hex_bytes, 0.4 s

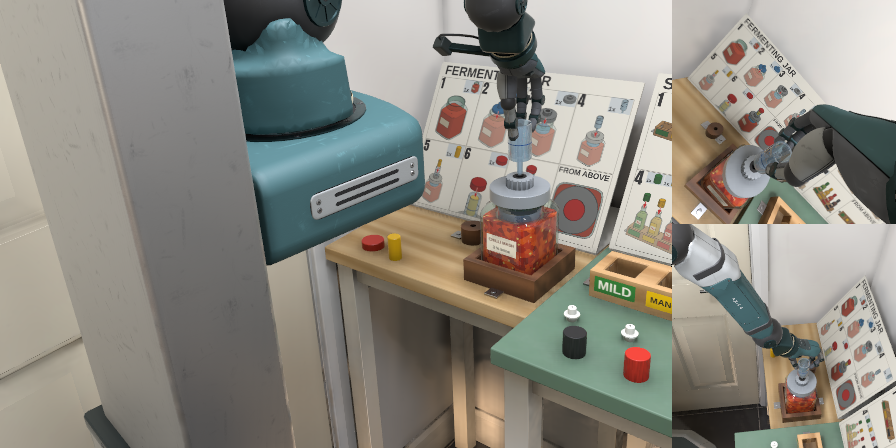R 245 375 1082, 0 100 0, 59 0 80, 27, tips 15 24 124, 24 66 125, 6 67 125. Base. Camera 635, -4 43 90, 99 10 0

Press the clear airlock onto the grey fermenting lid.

803803914800800800DEE800800800800800800800800800800800800
